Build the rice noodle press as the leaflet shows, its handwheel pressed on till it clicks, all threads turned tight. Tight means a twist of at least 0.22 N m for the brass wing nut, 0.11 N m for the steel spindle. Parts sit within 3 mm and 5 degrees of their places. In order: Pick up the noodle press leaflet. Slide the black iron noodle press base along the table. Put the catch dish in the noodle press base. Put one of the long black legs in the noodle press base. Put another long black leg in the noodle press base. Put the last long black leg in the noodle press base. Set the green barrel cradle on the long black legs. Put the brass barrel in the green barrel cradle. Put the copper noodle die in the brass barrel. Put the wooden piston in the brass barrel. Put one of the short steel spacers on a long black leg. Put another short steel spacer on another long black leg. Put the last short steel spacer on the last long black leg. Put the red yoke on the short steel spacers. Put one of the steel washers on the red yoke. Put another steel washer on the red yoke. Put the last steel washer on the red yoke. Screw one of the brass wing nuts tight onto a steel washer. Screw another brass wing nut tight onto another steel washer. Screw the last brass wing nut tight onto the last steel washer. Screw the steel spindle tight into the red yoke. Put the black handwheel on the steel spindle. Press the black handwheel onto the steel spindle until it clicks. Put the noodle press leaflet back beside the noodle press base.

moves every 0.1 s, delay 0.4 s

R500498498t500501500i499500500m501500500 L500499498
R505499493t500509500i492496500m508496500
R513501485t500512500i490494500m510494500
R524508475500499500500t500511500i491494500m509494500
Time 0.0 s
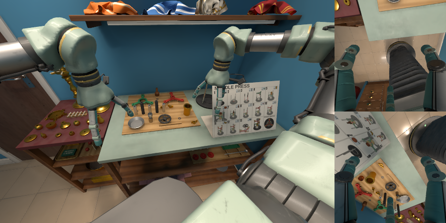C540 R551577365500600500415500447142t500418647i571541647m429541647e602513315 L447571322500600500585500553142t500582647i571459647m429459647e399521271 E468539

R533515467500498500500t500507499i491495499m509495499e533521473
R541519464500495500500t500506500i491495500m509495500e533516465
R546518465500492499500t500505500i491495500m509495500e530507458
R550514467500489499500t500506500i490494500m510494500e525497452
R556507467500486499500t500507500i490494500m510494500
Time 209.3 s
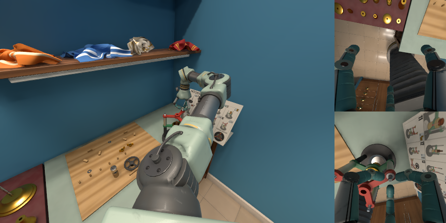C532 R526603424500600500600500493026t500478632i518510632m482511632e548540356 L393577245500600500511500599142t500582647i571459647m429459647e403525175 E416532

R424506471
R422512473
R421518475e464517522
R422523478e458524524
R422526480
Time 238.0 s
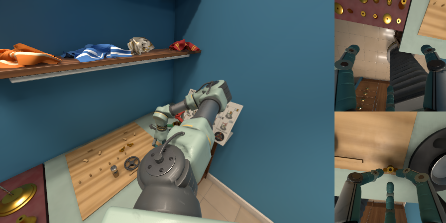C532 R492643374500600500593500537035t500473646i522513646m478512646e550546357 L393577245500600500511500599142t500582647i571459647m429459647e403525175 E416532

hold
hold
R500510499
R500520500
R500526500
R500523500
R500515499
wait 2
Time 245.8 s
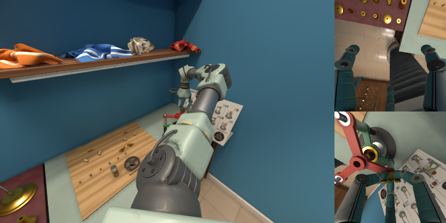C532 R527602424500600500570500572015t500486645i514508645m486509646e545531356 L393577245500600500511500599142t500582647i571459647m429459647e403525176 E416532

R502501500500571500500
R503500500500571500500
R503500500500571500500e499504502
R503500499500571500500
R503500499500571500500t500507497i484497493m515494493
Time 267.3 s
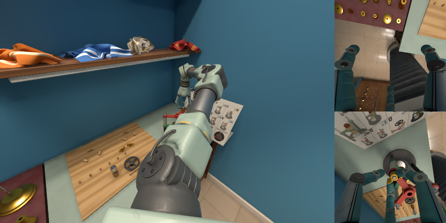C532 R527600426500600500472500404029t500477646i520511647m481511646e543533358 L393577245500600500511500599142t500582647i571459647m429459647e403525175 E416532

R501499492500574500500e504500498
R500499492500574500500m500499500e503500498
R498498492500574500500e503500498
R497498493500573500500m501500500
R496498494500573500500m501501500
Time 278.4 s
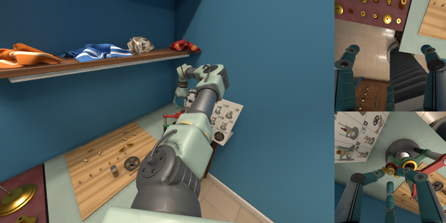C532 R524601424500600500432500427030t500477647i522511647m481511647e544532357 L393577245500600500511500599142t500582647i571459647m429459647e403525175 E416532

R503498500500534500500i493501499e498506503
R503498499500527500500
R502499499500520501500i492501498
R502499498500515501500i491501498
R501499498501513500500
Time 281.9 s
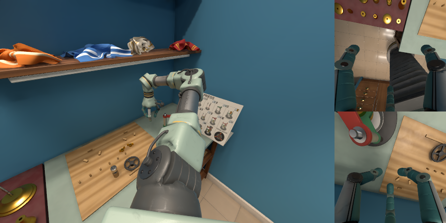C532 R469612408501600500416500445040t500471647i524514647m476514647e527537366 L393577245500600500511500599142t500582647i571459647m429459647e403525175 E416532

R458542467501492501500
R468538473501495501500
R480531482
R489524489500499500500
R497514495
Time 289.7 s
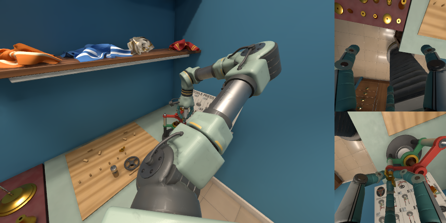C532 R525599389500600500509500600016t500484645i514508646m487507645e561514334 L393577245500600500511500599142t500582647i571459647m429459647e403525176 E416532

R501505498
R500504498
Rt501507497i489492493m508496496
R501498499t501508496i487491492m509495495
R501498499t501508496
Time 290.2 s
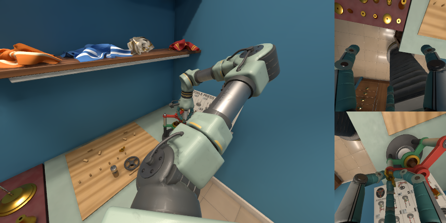C532 R525601389500600500509500600016t500484645i514508646m487507645e561516335 L393577245500600500511500599142t500582647i571459647m429459647e403525176 E416532

Rt501508496
Rt501508496
hold
hold
R500500498
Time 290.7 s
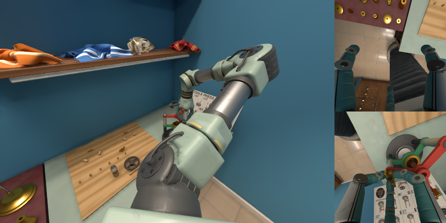C532 R525602389500600500509500600015t500484645i514508645m487507645e561516335 L393577245500600500511500599142t500582647i571459647m429459647e403525176 E416532

R500500498500502500500
R500501498500515500500
R500500498500531500500
R500500498500550500500
R500500499500562500500e497499503
R500500499500570500500
R500500499500572500500
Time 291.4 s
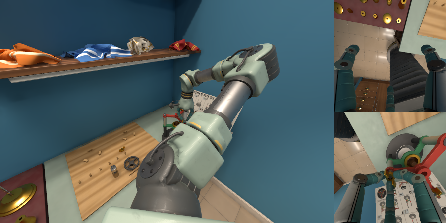C532 R525602389500600500517500599015t500484645i514508645m487507644e561516335 L393577245500600500511500599142t500582647i571459647m429459647e403525176 E416532

R500500499500573500500
R500500499500573500500e496498502
R500500500500574500500
R500500500500574500500
R500500500500573500500
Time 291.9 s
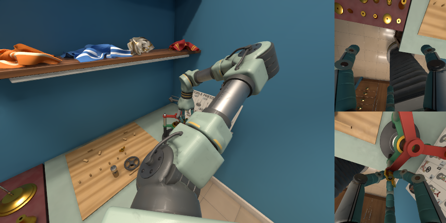C532 R525602389500600500588500547015t500484645i514508645m487507644e560515335 L393577245500600500511500599142t500582647i571459647m429459647e403525176 E416532

R500500500500573500500e495496503
R501500500501573500500
R501500500500574500500
R501500500500574500500
R501500500500573500500e492494503
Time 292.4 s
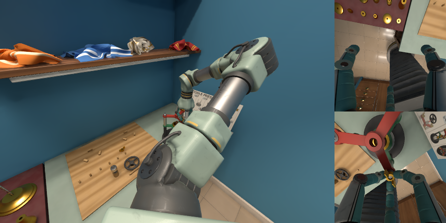C532 R524602389500600500584500447015t500484645i514508645m487507644e559512335 L393577245500600500511500599142t500582647i571459647m429459647e403525176 E416532

R502500500500573500500
R502500500500573500500
R502500500500574500500
R502500500500574499500e488492503
R502500499500574500500
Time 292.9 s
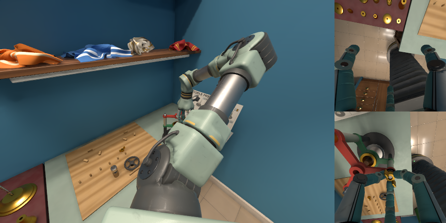C532 R524602389500600500505500400015t500484645i514508645m488507644e556510336 L393577245500600500511500599142t500582647i571459647m429459647e403525176 E416532

R502500499500573500500
R502500499500573500500
R502500499500573500500
R502500498500574500500e482488505
R502500498500572500500t501509496m508495496
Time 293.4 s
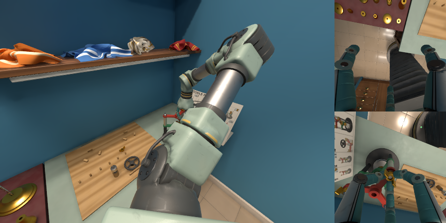C532 R524602390500600500410500456015t500484645i514508645m488507644e553506336 L393577245500600500511500599142t500582647i571459647m429459647e403525176 E416532

R502500498500563500500
R502500498500551500500
R501500498500532500500
hold
hold
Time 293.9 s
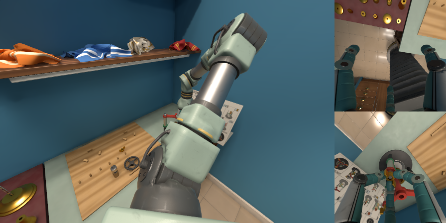C532 R525602389500600500417500556015t500484645i514508645m487507644e546501337 L393577245500600500511500599142t500582647i571459647m429459647e403525176 E416532

hold
hold
R501498499
hold
hold
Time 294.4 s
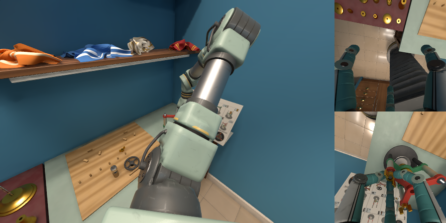C532 R525602389500600500442500582015t500484645i514508645m487507644e541498337 L393577245500600500511500599142t500582647i571459647m429459647e403525176 E416532

hold
Rt501505498i492494496m505497498
Rt500501500i499499500m501500500
Rt500499500i501501500m499501500
Rt500498500i502501500m498501500
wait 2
R501495498
R501484498
R501475498500498500500
R500475499500491500500
R501482498500477500500t500500499
R501491499500458500500t500499500i501501500m498502500
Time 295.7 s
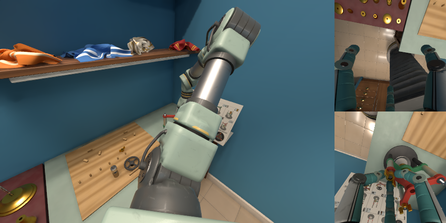C532 R525602389500600500442500582021t500481645i517510646m485508645e541498337 L393577245500600500511500599142t500582647i571459647m429459647e403525175 E416532

R501496499500441500500t500498501i502501500m497502501e520513499
R501499500500431500500t500497502i502501501m497502502
R501499499500428501500i502501501m497502501
R502499499500427500500
R502499499500428500500m499501500
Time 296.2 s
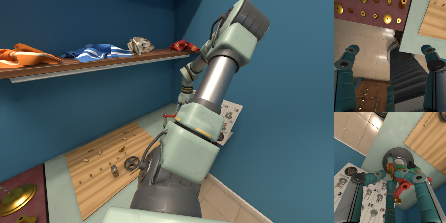C532 R525594389500600500420500561022t500481645i517510646m484509645e543496334 L393577245500600500511500599142t500582647i571459647m429459647e403525176 E416532

R501498500500427500500
R501499501500427500500e512515503
R501499501500427500500
R500499501500427500500
R499498501500428500500
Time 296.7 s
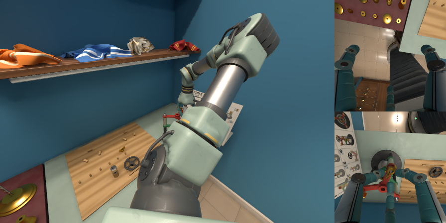C532 R525594389500600500408500462028t500478647i519511647m481511646e551502333 L393577245500600500511500599142t500582647i571459647m429459647e403525176 E416532

R498498501500427500500
R497499500500427500500
R497499500500427500500e506511504
R497499498500428500500
R497498497500428501500
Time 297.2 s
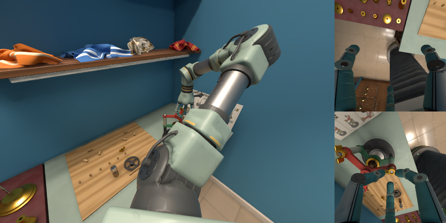C532 R524594390500600500488500401028t500478647i519511647m481511646e555506333 L393577245500600500511500599142t500582647i571459647m429459647e403525176 E416532

R497498496500427500500
R497498495500427501500
R498499493500427500500
R500499492500427500500e506506499
R502499492500427500500e506506498
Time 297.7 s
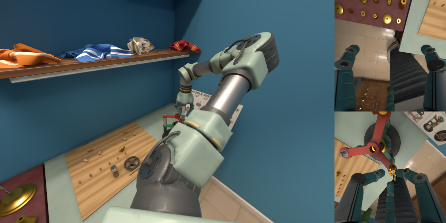C532 R523594390500600500581500441028t500478647i519511647m481511646e558510334 L393577245500600500511500599142t500582647i571459647m429459647e403525176 E416532

R503498493500433500500e506506498
R503498495500446500500
R503501496500462500500
R502509498500479500500
R501516498500495500500
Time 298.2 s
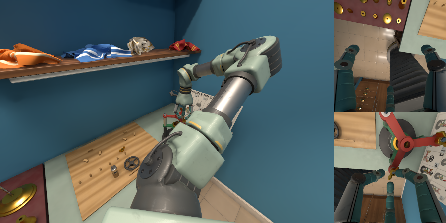C532 R522595388500600500595500532028t500478647i519511647m481511646e560512333 L393577245500600500511500599142t500582647i571459647m429459647e403525176 E416532

R500515500500510500500
R499510501500527500500
R499504503500546500500
R498501504500562500500
R499499505500570500500e495501506
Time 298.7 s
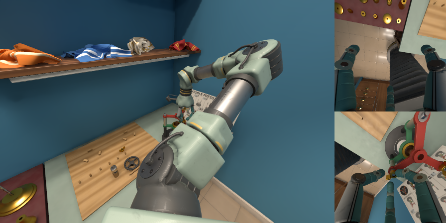C532 R523598387500600500566500575028t500478647i519511647m481511646e561514333 L393577245500600500511500599142t500582647i571459647m429459647e403525176 E416532

R500499505500573500500e496502506
R502499505501574500500i500502500
R503499505501574500500
R505499505501574500500i499502500m500498500
R505499504500574500500e496499503
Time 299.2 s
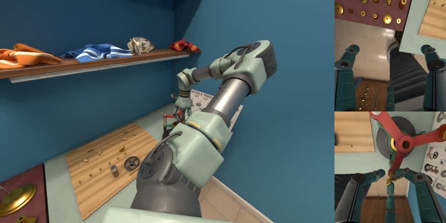C532 R522600389500600499599500511029t500478647i520510647m481512647e560514335 L393577245500600500511500599142t500582647i571459647m429459647e403525176 E416532

R506499503500574500500
R507499501500574500500i499502500m500498500
R508499500501574500500
R508498498501574500500i498502500m500497500e498495499
R507498497501574500500e498495498
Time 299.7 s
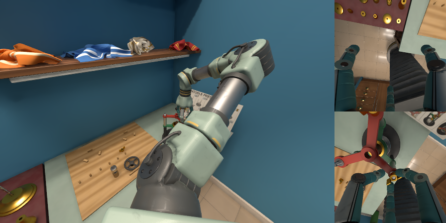C532 R523600392500600500557500418029t500478647i520511647m480512647e558513336 L393577245500600500511500599142t500582647i571459647m429459647e403525176 E416532

R507498496500574500500e498495498
R506499495500574500500
R505499494500574500500
R504499493500574500500m501499500
R503499492500574500500m501499499e493490498
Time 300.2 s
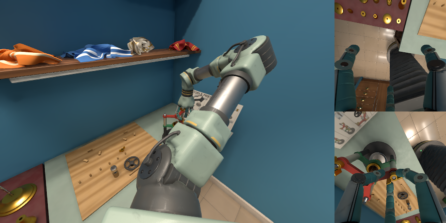C532 R525600392500600500465500406029t500478647i520512647m480511647e557512336 L393577245500600500511500599142t500582647i571459647m429459647e403525176 E416532

R501499492500574500500e492489498
R499499492500574500500i498500499e491489499
R498498493500574500500e487487500
R497498494500570500500e486487501
R497498495500561500500
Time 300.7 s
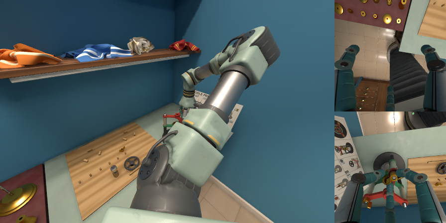C532 R527600389500600500400500497029t500478647i520512647m480511647e555507334 L393577245500600500511500599142t500582647i571459647m429459647e403525176 E416532

R498499496500546500500e484488502
R499499497501527500500e488491502
Rm502500500
hold
Ri498501500
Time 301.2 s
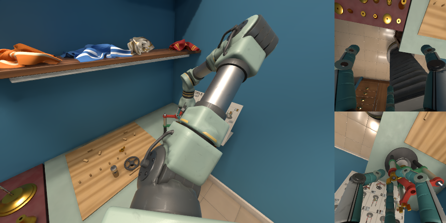C532 R526600387500600500443500582029t500478647i520511646m480511646e551502333 L393577245500600500511500599142t500582647i571459647m429459647e403525176 E416532

hold
R502496500500494500500
R503490500500481500500i498501500
R504485502500463500500
R505483503500446501500m500500499e515509495
